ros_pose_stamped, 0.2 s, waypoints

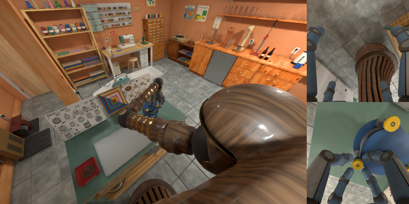R 646 -498 1009, 0 0 -100, 95 -30 0, 38, tips 0 -29 179, 29 0 179, 0 29 179, -28 -1 179. L 49 563 866, 0 0 -100, 97 23 0, 195, tips 0 110 179, 110 0 179, 0 -110 179, -110 0 179. Base. Head -36 46. Camera 99 -46 1791, 56 -41 -72, -59 -81 0
right_pose: {position: {x: 0.6461, y: -0.4982, z: 1.0094}, orientation: {x: 0.806, y: 0.592, z: -0.002, w: 0.001}}
right_gripper: {position: 0.0377}
right_thumb: {thumb_x: 0.0000, thumb_y: -0.0288, thumb_z: 0.1788}
right_index: {index_x: 0.0287, index_y: -0.0003, index_z: 0.1786}
right_middle: {middle_x: -0.0002, middle_y: 0.0285, middle_z: 0.1790}
right_ring: {ring_x: -0.0278, ring_y: -0.0006, ring_z: 0.1785}
left_pose: {position: {x: 0.0495, y: 0.5632, z: 0.8664}, orientation: {x: 0.622, y: 0.783, z: 0.002, w: 0.000}}
left_gripper: {position: 0.1954}
left_thumb: {thumb_x: 0.0000, thumb_y: 0.1097, thumb_z: 0.1788}
left_index: {index_x: 0.1098, index_y: 0.0000, index_z: 0.1788}
left_middle: {middle_x: 0.0000, middle_y: -0.1097, middle_z: 0.1789}
left_ring: {ring_x: -0.1098, ring_y: 0.0000, ring_z: 0.1788}
base: {forward: 0.0000, left: 0.0000, turn_left: 0.000}
head: {pan: -0.629, tilt: 0.800}

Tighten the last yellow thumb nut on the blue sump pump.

right_pose: {position: {x: 0.6466, y: -0.4987, z: 1.0088}, orientation: {x: 0.659, y: 0.752, z: -0.002, w: 0.001}}
right_gripper: {position: 0.0372}
right_thumb: {thumb_x: 0.0000, thumb_y: -0.0290, thumb_z: 0.1789}
right_index: {index_x: 0.0283, index_y: -0.0004, index_z: 0.1787}
right_middle: {middle_x: -0.0009, middle_y: 0.0274, middle_z: 0.1780}
right_ring: {ring_x: -0.0272, ring_y: -0.0005, ring_z: 0.1786}
left_pose: {position: {x: 0.0495, y: 0.5626, z: 0.8668}, orientation: {x: 0.625, y: 0.781, z: -0.002, w: -0.001}}
base: {forward: 0.0001, left: 0.0001, turn_left: 0.000}
